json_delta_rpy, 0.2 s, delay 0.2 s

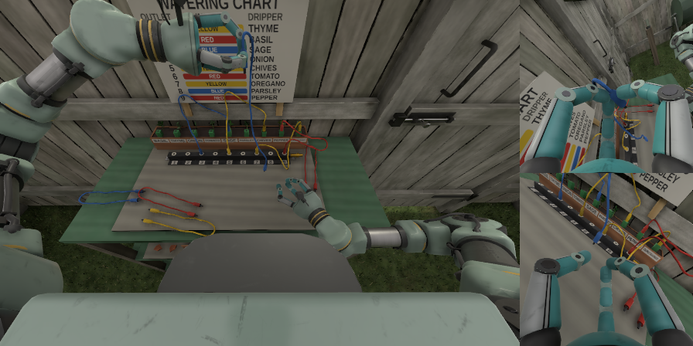R 445 -101 109, 87 45 -20, 45 -89 -7, 17, tips 0 -34 147, 7 4 147, -7 3 146. L 505 27 500, 22 -96 -17, -97 -22 -3, 7, tips 0 24 131, 5 1 132, -5 0 131. Base. Head 0 53. Camera 100 0 632, 60 0 -80, 0 -100 0

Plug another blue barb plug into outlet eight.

{"right": {"position": {"x": 15.9, "y": 10.5, "z": -3.0}, "rotation": {"roll": 0.2, "pitch": 1.5, "yaw": 0.5}, "grip": 0.11}, "left": {"grip": 0.14}}
